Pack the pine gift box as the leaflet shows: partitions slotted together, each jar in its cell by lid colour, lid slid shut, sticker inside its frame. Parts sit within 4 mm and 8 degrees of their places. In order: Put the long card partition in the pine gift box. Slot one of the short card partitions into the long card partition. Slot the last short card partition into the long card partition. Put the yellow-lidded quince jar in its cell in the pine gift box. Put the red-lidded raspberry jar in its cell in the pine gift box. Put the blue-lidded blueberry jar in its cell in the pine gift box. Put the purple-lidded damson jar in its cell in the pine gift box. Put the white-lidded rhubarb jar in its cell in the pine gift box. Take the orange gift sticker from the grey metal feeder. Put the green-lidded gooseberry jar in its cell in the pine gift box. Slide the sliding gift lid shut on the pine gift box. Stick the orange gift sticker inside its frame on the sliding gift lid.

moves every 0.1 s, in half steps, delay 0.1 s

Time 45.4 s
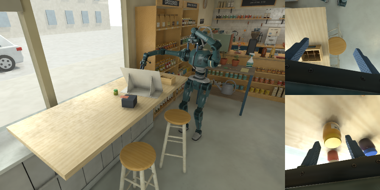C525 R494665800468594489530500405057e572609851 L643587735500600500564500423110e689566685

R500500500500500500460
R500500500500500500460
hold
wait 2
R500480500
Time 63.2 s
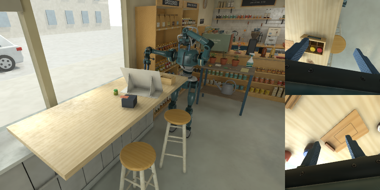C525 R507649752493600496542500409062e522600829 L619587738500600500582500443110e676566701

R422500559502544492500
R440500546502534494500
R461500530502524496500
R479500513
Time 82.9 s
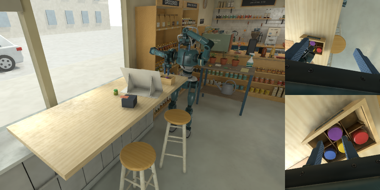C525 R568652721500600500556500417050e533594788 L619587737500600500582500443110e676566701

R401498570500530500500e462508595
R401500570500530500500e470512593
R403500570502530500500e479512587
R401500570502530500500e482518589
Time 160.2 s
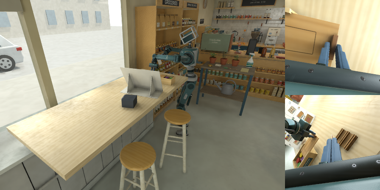C525 R555628811428547449469544584000e602610914 L529658739481594471417500555016e594601705

L558500462
L556500462
L556502462
L549502466
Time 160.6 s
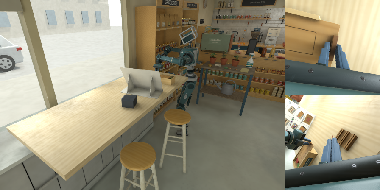C525 R555628811428547449469544584000e602610914 L542658731481594472417500555016e606609696

L539502474500498498500
L525500483
L516500489
L514500491
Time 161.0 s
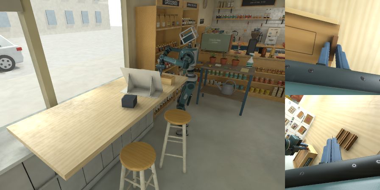C525 R555628811428547449469544584000e602610914 L549658726481594472416500555016e615616692

L510500494
hold
hold
L500500498500500500514
hold
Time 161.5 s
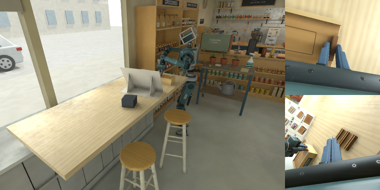C525 R555628811428547449469544584000e601610914 L551658725481594471416500555016e618617691

hold
hold
L500500502
hold
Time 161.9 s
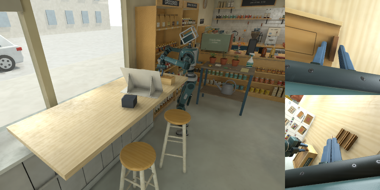C525 R555628811428547449469544584000e601610914 L551658725481594472416500555030e618618691

hold
hold
R494504500510496498500 L500480500
R488506502522494499500 L498458502500502498500
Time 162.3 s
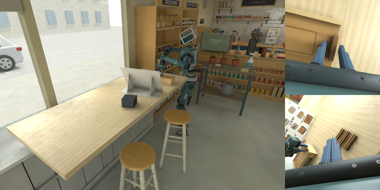C525 R555628811429548449469543585000e601610914 L551658725481594471416500555030e618617691

R480508501538490501500 L487442520502506498500
R472512503550486504500 L474436541506510496470
R466514503556482508500 L455450568508516492500e439432532
R464514505559482514500 L440468588510520490500
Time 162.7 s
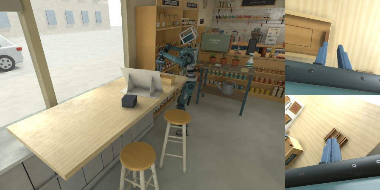C525 R549630811431561460460515591000e600601909 L547645731482595476420500560019e612612693

R462510504559482522500 L434474599512522490500
R460508502555482528500 L436480602512524490500
R458506502551482534500 L436480600512524490500
R458504500548482540500 L436480602512524488500
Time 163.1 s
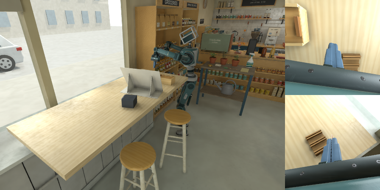C525 R541632812424561477450468580000e599592899 L533640752486598486431501572000e596597705

R460502500542482546500 L436480602510524488500e434462589
R460500498538482552500 L436478602510524488500
R462498497530482551500 L440480596508522488500
R466498495522482547500 L447482586508520488500
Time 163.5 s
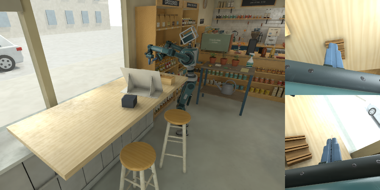C525 R532632811409536481460429558000e598589892 L519635774494600495445501583000e580588724

R474498497514486539500 L457486566506516490500
R484498497509490526500 L470492545504512494500
R492498498503496514500 L487496522
hold
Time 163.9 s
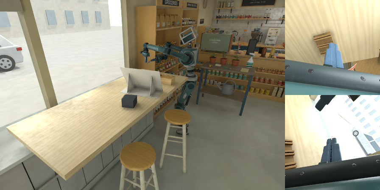C525 R527632811404515475475415547000e597593891 L510632787501600500454501589000e571588743

R500500498
R500500498500500500500
R500500500 L498500500 B499501501
B491503507
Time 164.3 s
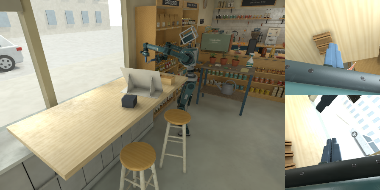C525 R527632810404514475476415547000e597594891 L510632787500600500454500589000e571588744

B477507518
B462512529
B453514536
L504498496 B451515538
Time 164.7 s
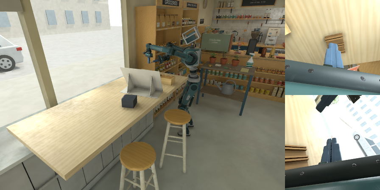C525 R538632795406514469473415545000e601594882 L523632771500600499449501586000e583588734

B456513535
B468510526
B483505514
B496503509
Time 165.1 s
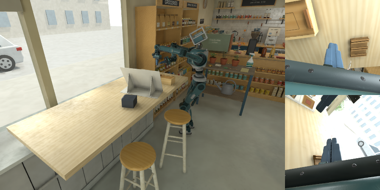C525 R557631773409513460469415542000e612594865 L544632748500600500441500580000e609588716

B502507518
B502514534
B500520550
B498524561
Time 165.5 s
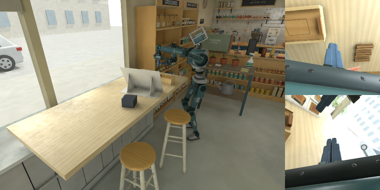C525 R558632760413514453465415540000e609594857 L547632734500600499435501576000e615588708

B498526565
B498526564
B498523557
B499518546
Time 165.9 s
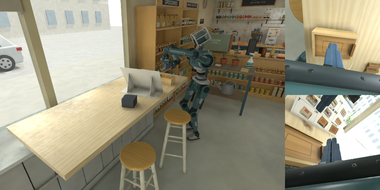C525 R569632723423514437458415533000e600594828 L564632695500600500421500562000e635588683

B500512531
B500505514
hold
hold
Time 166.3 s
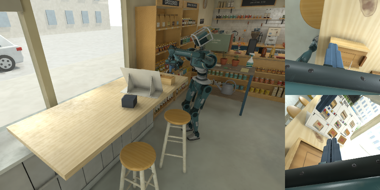C525 R576632708428514432456415529000e598594813 L573632680500600500417500555000e647588672

hold
hold
hold
hold
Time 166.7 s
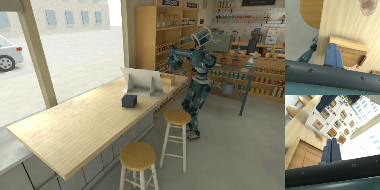C525 R576632709428514432456415529000e598594814 L572632681500600500417500556000e647588673

hold
R496516502 L495498514
R494534502 L491498532
R490546504 L484500555
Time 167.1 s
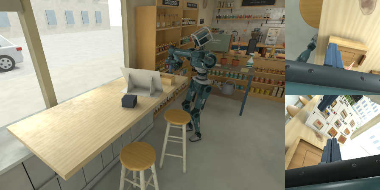C525 R575634709428514432456415529000e598594814 L572632683500600500417500556000e646588673

R490548504500498500500 L479504575
R492544504 L475514587
R494538504 L472526591500498500500
R498532502 L475534583
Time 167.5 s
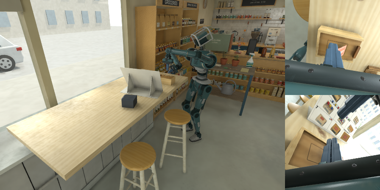C525 R573644710429514431456415529000e596601813 L567634700500600500417501555000e640587680

R500530498 L479536573
R502526498 L486530551
R504524496 L491520534
R506522496 L495510516
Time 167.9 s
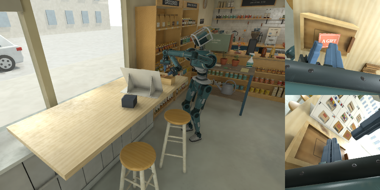C525 R573650710429514431456415529000e596606812 L563641714500600500416501555000e634590687

R508518496 L498504504
R506510496
R502504498
hold
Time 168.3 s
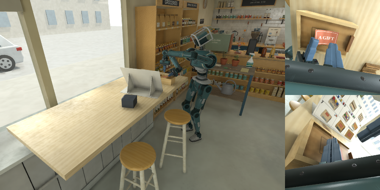C525 R575653709429514431456415529000e596608810 L562642715500600500416500555000e633591689

hold
R504500502 L502516504
R508500502 L504538508
R508500502 L506556510
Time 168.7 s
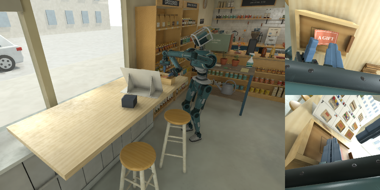C525 R575654709429514431456415529000e596608810 L562644716500600500416500555000e633591688

L506562512
L504556508500498502500
L502544502
L500524500
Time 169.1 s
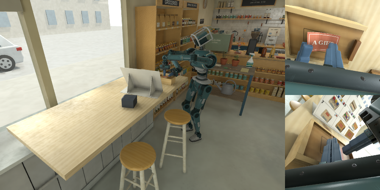C525 R575654709429514431456415529000e596608810 L563657718500600500416500554000e632596686

hold
hold
hold
R500500500 L500500500
